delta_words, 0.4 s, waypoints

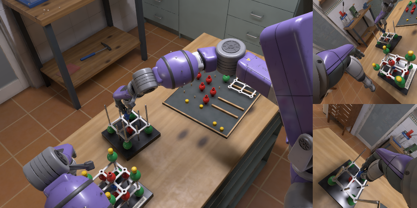R -163 814 737, 2 100 4, -84 0 55, 4, tips 14 36 124, 24 53 125, 6 55 126, -10 43 56. L -271 702 410, 0 100 0, 30 0 -95, 96, tips 15 12 123, 21 -106 124, 4 -106 125, -13 -107 122. Base. Camera 978, -4 73 68, 100 6 0

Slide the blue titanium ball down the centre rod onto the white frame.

R down 36 near 1 tipaway 0 close 4t500510497i499497499m500492496r500500500 L near 1 B500500500
